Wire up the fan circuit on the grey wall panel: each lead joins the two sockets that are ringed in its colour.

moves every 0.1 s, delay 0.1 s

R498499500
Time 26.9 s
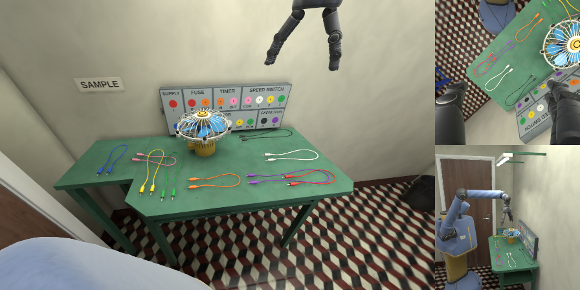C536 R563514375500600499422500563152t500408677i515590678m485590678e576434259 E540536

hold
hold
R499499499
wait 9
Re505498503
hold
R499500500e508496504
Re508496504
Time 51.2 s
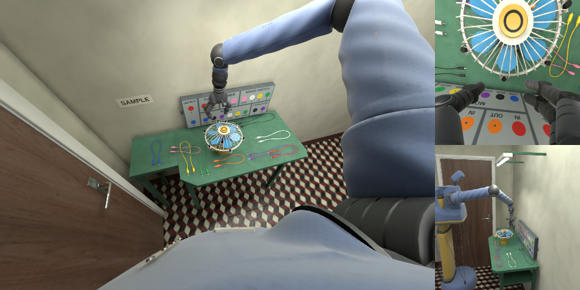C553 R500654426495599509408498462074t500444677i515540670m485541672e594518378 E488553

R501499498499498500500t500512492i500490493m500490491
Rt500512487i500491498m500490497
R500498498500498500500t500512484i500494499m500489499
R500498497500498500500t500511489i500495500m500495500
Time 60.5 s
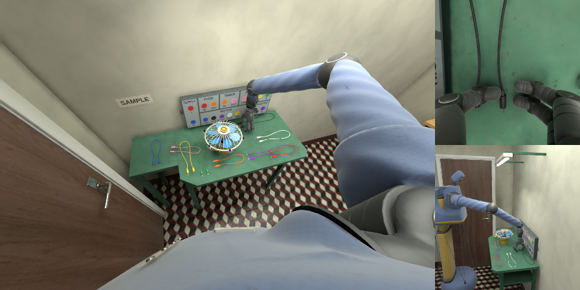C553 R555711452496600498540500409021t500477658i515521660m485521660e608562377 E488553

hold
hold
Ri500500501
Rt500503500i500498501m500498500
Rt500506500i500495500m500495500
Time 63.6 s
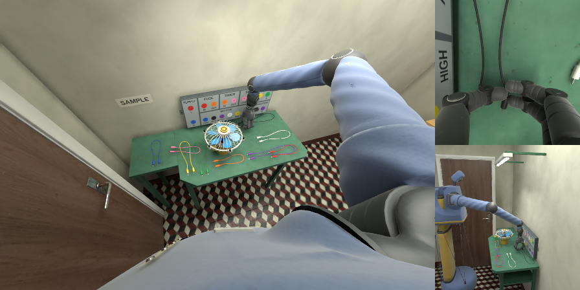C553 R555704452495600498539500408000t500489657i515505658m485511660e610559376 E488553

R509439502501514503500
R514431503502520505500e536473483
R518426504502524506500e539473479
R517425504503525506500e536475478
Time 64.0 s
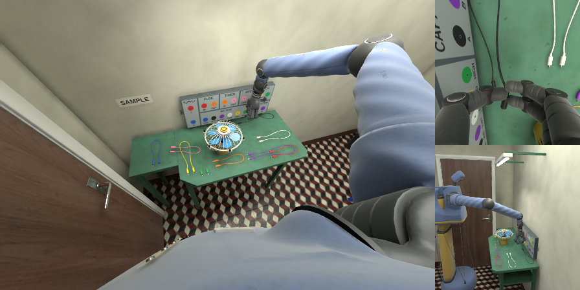C553 R560674454489599504513505401000t500489657i515505658m485511660e628545368 E488553

R516425505503525506500e534478477
R516425505504525506500e532478476
R516425504504525505500e529480476
R516424503505524505500e526481477
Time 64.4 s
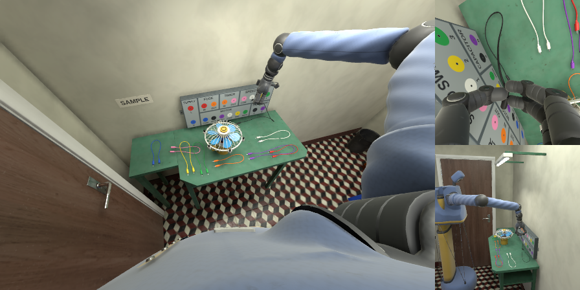C553 R567643457484598515475511404000t500489657i515505658m485511660e643534357 E488553

R514425503507522505500e524482477
R512424502509520505500e524484476
R510424501510518505500e523485475
R508424501512516506500e521487476
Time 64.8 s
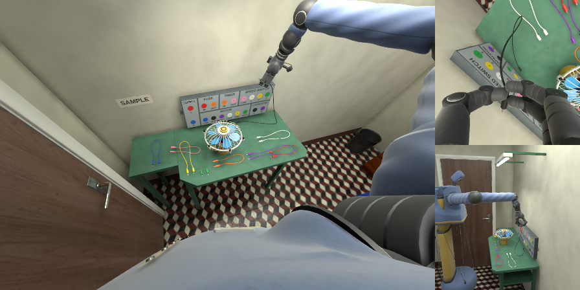C553 R573615459484594530449518416000t500489657i515505658m485511660e652528348 E488553

R506425500514514505500e520489476
R505425499515512504500e519490476
R503424498516510504500e517492478
R502425498517509503500e515493480
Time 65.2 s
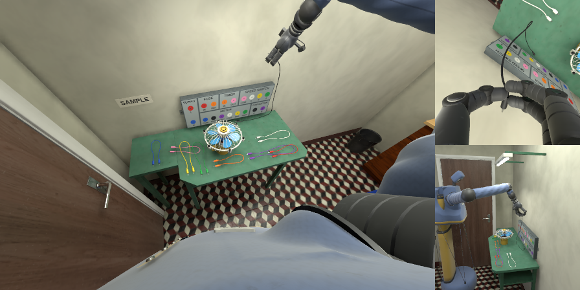C553 R576578460485582555431530435000t500489657i515505658m485511660e663521335 E488553

R503427498517509502500e511491483
R502428499517508501500e508490486
R501437499515506500500e505491490
R501447499512505499500e503492493
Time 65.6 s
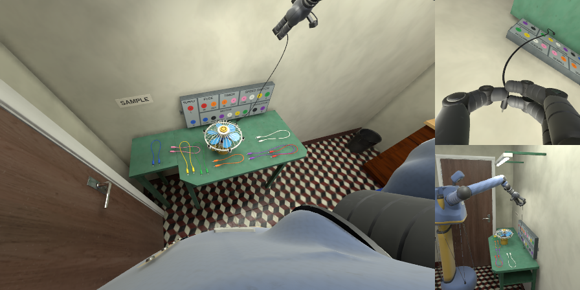C553 R577552461490568572424541450000t500489657i515505658m485511660e666517331 E488553

R501460499509504499500
R501472499507503499500
R504482498
R508489497502501500500
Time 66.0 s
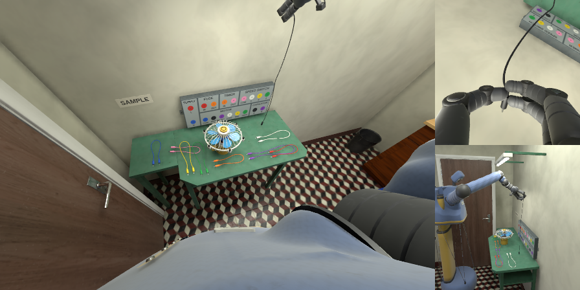C553 R579536461494559580422547459000t500489657i515505658m485511660e666514328 E488553

R509494497502501500500
R507497497
R504498497
R502498498
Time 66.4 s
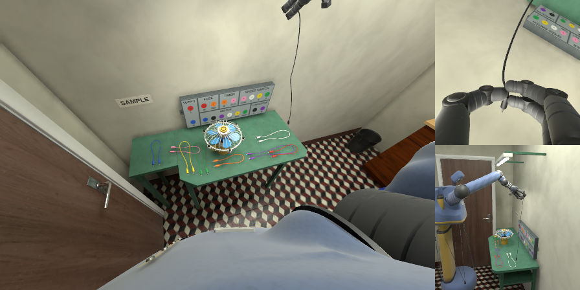C553 R582535461495558581421548461000t500489657i515505658m485511660e668515326 E488553

hold
R500498498
R503498497
R507500497
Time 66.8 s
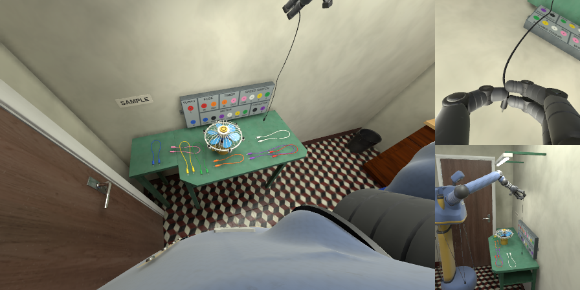C553 R584535461495558581421548461000t500489657i515505658m485511660e669515326 E488553

R508509497
R508520497
R505528497e510515491
R502531498e509514492
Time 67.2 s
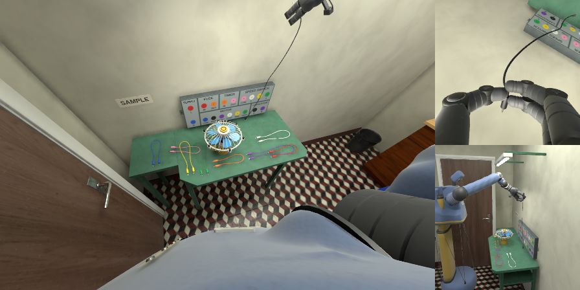C553 R587543460495558581421548461000t500489657i515505658m485511660e672520323 E488553

R500529498
R499524497
R499513497
hold
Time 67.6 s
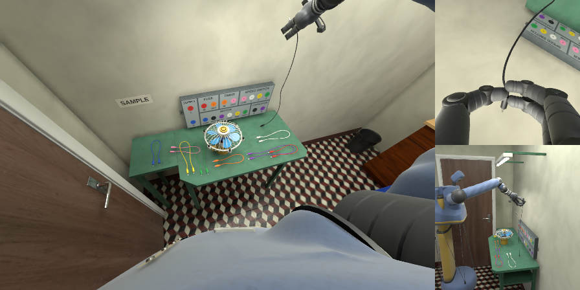C553 R588554460495558581421548461000t500489657i515505658m485511660e674524322 E488553

hold
hold
hold
hold
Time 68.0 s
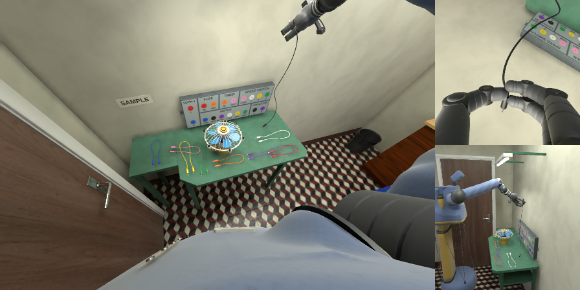C553 R588554460495558581421548461000t500489657i515505658m485511660e674524322 E488553

hold
R494508497496502500500
R487519496491504501500
R479532495486506502500
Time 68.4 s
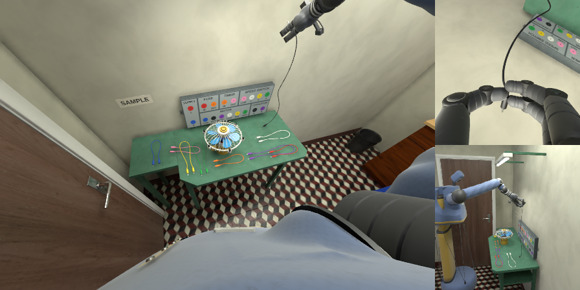C553 R585558460496562578420545460000t500489657i515505658m485511660e671523325 E488553

R475541493483508502500e472487533
R471550491480509502500e467482535
R468554490480508502500e463473533
R468557489481507502500e463476531
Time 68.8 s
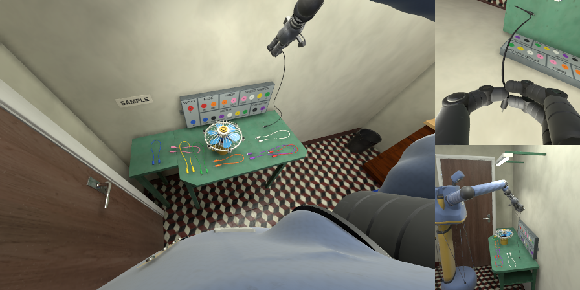C553 R576576457501579562415533460000t500489657i515505658m485511660e661517336 E488553

R470557489482507502500e464489532
R470558489484506503500e467506533
R469558490486505502500e471516531
R469559490488504502500e471519530
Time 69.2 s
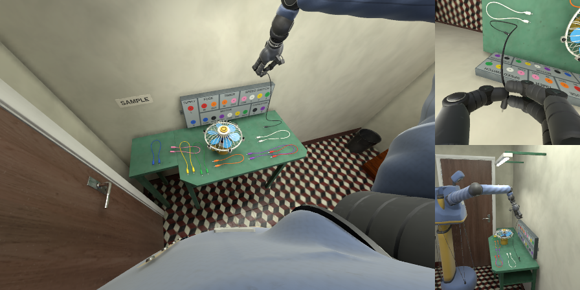C553 R562606451504592538410520462000t500489657i515505658m485511660e643513352 E488553

R467558490489503502500e470520529
R464556492491503502500e469522528
R461554493492503502500e467525528
R458553496493502502500e464527528
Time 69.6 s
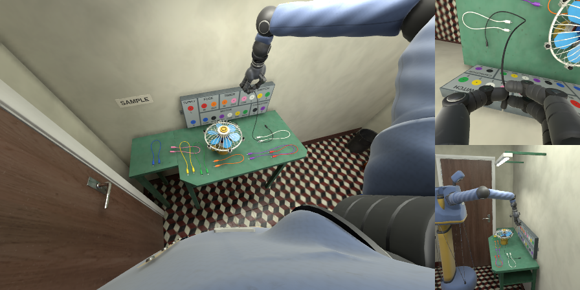C553 R547631448503597524407512464000t500489657i515505658m485511660e629522364 E488553

R456550499494502502500e462529527
R455550500495502502500e459529526
R454549500495502502500e457529524
R454549500496502502500
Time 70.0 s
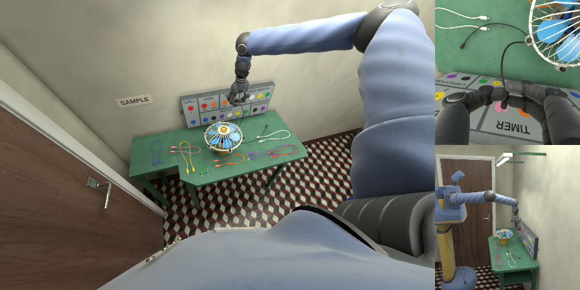C553 R529654447502599515406507466000t500489657i515505658m485511660e611533375 E488553

R454548499497501502500
R456547498498500502500
R459546497498498501500
R465542494499495501500
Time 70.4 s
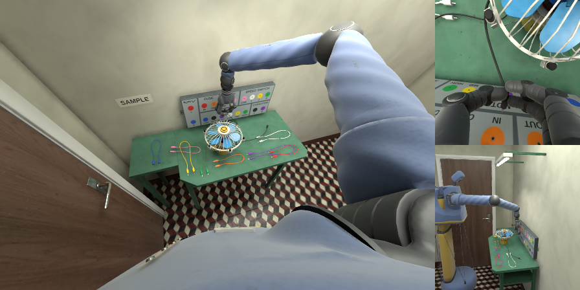C553 R512672447500600510406504467000t500489657i515505658m485511660e598543380 E488553

R470537492500493502500
R478529491500493502500
R483520493500494501500
R490512495500496501500
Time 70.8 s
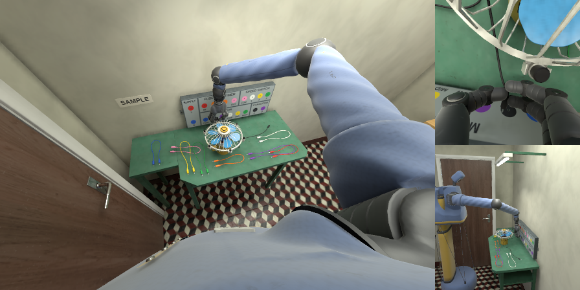C553 R500688443498600508410502457000t500489657i515505658m485511660e585556383 E488553

R494506497501498501500
R497502497
hold
hold
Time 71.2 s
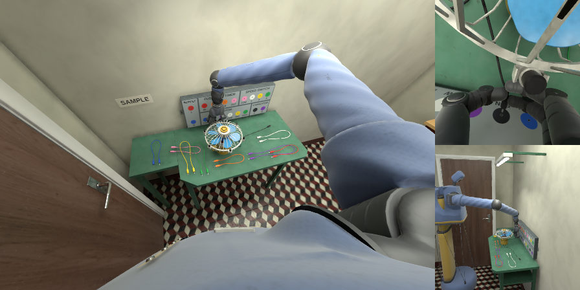C553 R498691443497600509410501455000t500489657i515505658m485511660e585557384 E488553

hold
hold
R498501504501499498500
R496503509502499496500
R495503509
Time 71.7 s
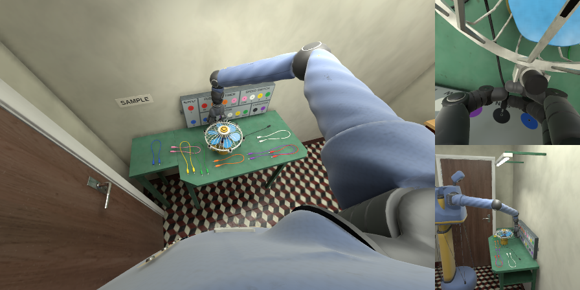C553 R498691444498600509411502455000t500489657i515505658m485511660e584557384 E488553

R496502506501500498500
R498501504
R498501503501500499500
R499502503
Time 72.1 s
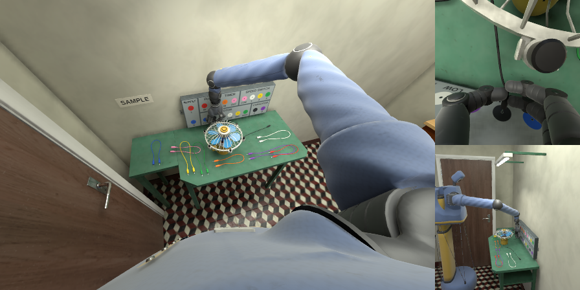C553 R497693447501599510411506455000t500489657i515505658m485511660e578558385 E488553

R498502502
R498500502
R497497503
R498497505
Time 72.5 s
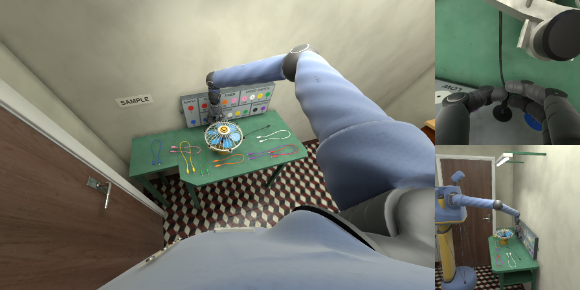C553 R497694449501599511411506455000t500489657i515505658m485511660e577559385 E488553

R497497507
R497497509
R496497509
R496496509
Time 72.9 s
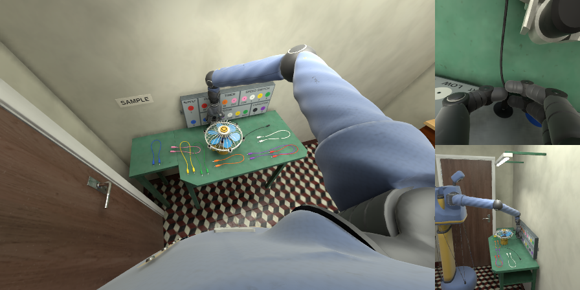C553 R496694451502599511411506455000t500489657i515505658m485511660e575559385 E488553

hold
R498498503
R499497500
hold
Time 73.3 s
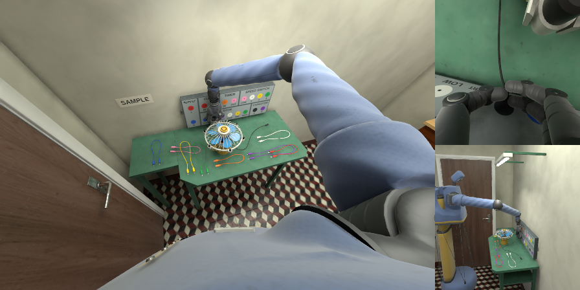C553 R496694452502599511411506455000t500489657i515505658m485511660e574560386 E488553

hold
R499497500
hold
R499498498
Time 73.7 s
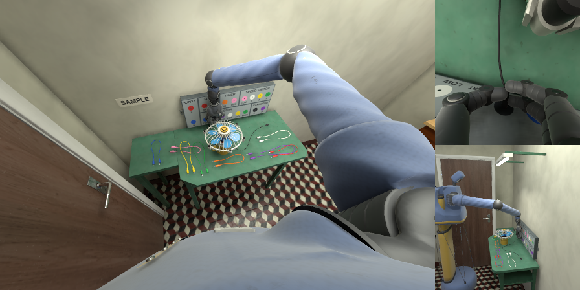C553 R496693452502599511411506455000t500489657i515505658m485511660e574559385 E488553

hold
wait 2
Rt500511493m500487493
Rt500508495i500497498m500491495
Rt500498499i500507501m500500498
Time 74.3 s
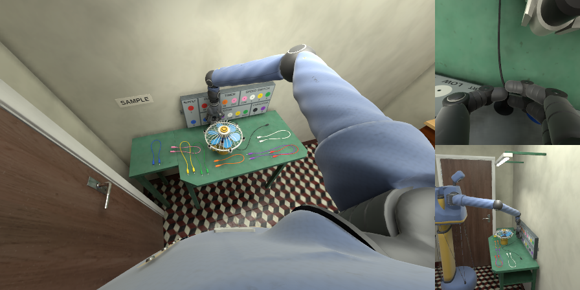C553 R496693451501599511411506455000t500489658i515505658m485511660e575559385 E488553

Rt500490501i500514502m500508500
R500498499t500489501i500515502m500510500
Rt500491501m500509500
Rm500504500
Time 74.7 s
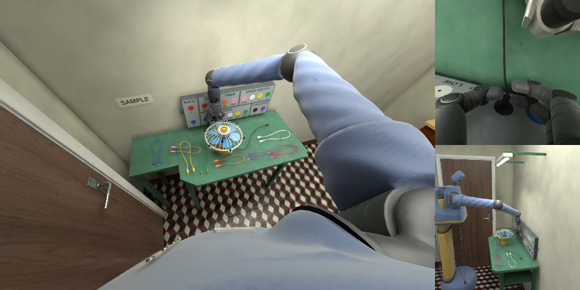C553 R496693451501599511411506455019t500478658i515519660m485520660e575559385 E488553

Rt500499500
hold
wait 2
R500491497
R501483496
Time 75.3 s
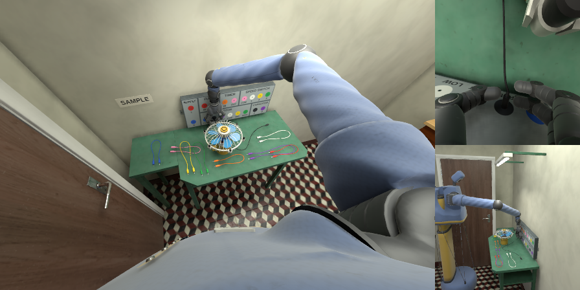C553 R496693451501599511411506455021t500477658i515521660m485521660e575559385 E488553

R511482496500505500500
R523488496499510501500
R535495499498515501500
R541500501498518501500e526505494
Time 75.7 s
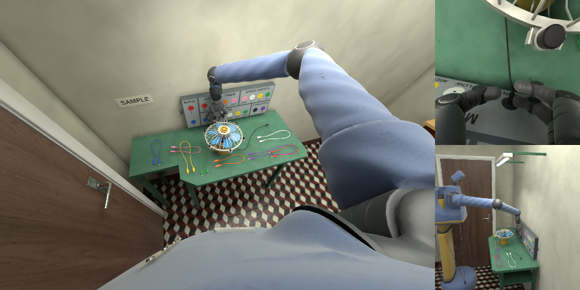C553 R503687451502599510407505464021t500477658i515521660m485521660e584557384 E488553

R549504502498522501500e529507493
R556506502498525501500e533509491
R559507502499526501500
R560508503499526501500
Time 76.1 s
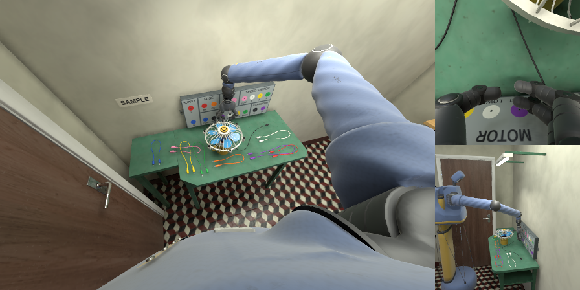C553 R524690452503600507400503497021t500477658i515521660m485521660e599560380 E488553

R561508503499527501500
R561509503499527501500
R561508503500527501500e529512488
R562509502500528500500e527511487
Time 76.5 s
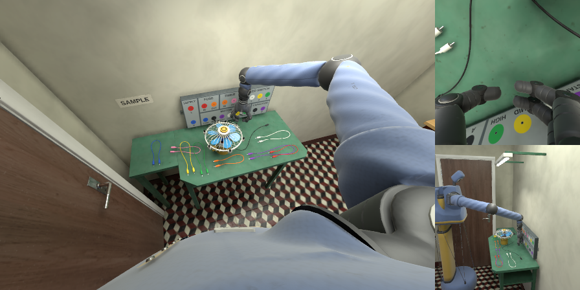C553 R550695454503600504407501536021t500477658i515521660m485521660e614565374 E488553

R563508503500528500500e526509485
R563509503500528501500e524511485
R559510502501526501500e521512487
R552510501501523500500
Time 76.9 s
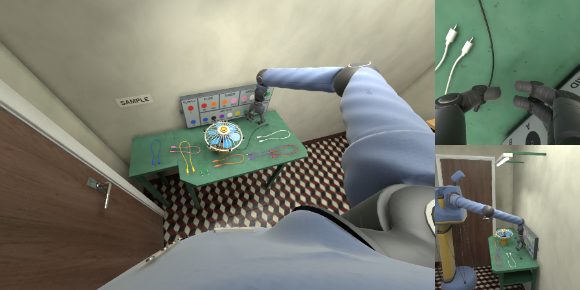C553 R577699457503600502429500571021t500477658i515521660m485521660e626568367 E488553

R540507501501518499500
R529505501500513499500
R518503501500508500500
R511502499501505500500
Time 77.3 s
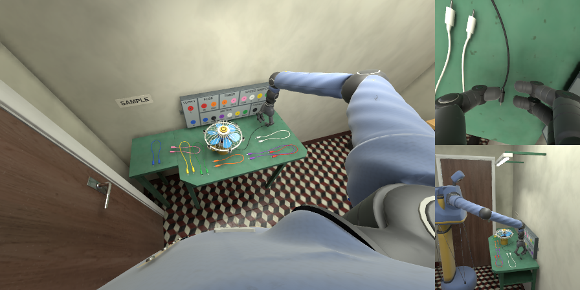C553 R592703458504600502447500585021t500477658i515521660m485521660e629571365 E488553

R505500498501503499500
hold
hold
hold
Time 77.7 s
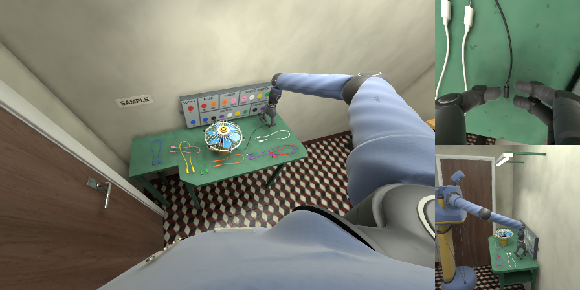C553 R595704458504600502452500588021t500477658i515521660m485521660e631571364 E488553

hold
R498498499
hold
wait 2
R500504499
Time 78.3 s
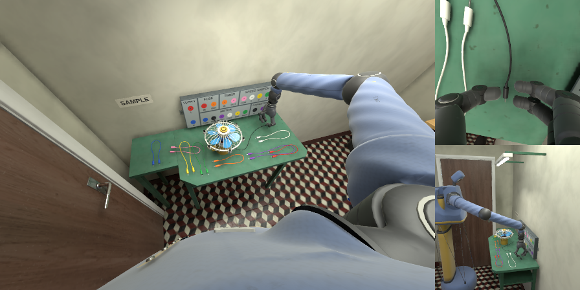C553 R595704458504600502452500588021t500477658i515521660m485521660e631571364 E488553

R500511499500501500500
R500514498
R500511499
R499508498
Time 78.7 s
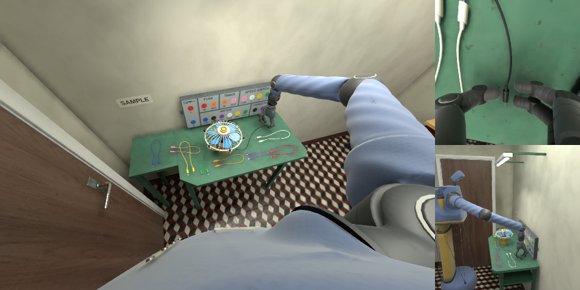C553 R595708458504600502452500588021t500477658i515521660m485521660e629574365 E488553

R499504498
hold
R500499499
hold
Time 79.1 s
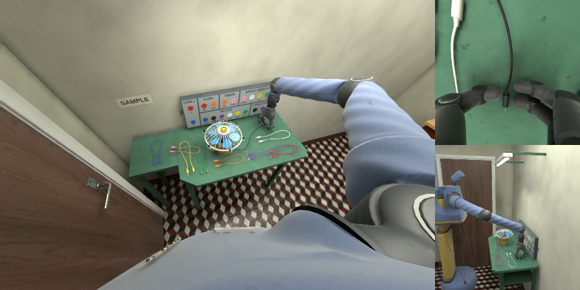C553 R595711458504600502452500588021t500477658i515521660m485521660e628576365 E488553

hold
Rt500505500i500497500m500496500
Rt500506500i500496500
Rm500495500
Rt500503500i500496501m500495500
Rt500503500i500496501m500495500
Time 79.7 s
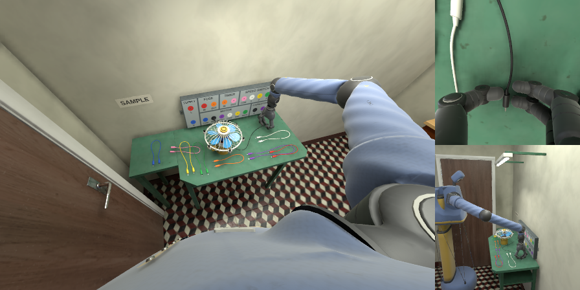C553 R596711458504600502452500588012t500483658i515517659m485517660e628576365 E488553

Ri500496501m500495500
Rt500498500i500496500m500500501
Rt500498500i500495500m500501500
Ri500495500
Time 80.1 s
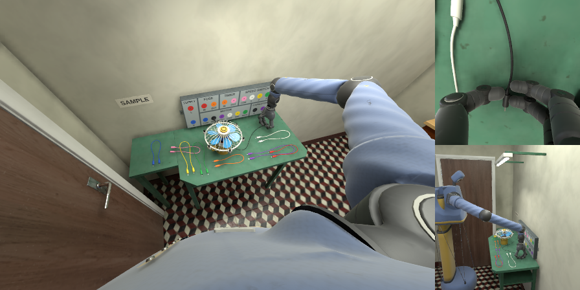C553 R596711458504600502452500588008t500483659i515513660m485514661e628576365 E488553

Ri500495500
Ri500495501
hold
Ri500495500
